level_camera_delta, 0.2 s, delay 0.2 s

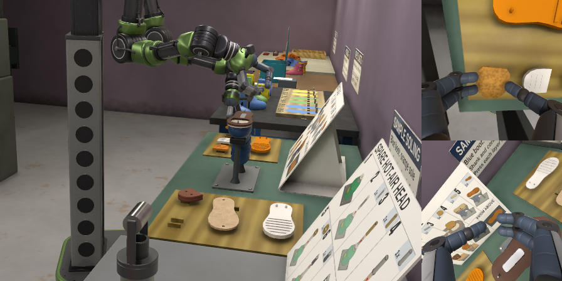R 176 255 1488, 62 71 -34, -73 36 -59, 16, tips 0 -17 129, 12 16 131, -12 16 131. L 117 491 1979, 10 99 -6, -28 -3 -96, 40, tips 0 29 129, 12 -28 131, -12 -29 131. Base. Camera 1305, 1 27 96, 100 -5 0

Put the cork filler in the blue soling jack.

R500500500500500500499t500500500i500500500m500500500 L499487500495523469485t500494498i500504499m500504499 B500500500
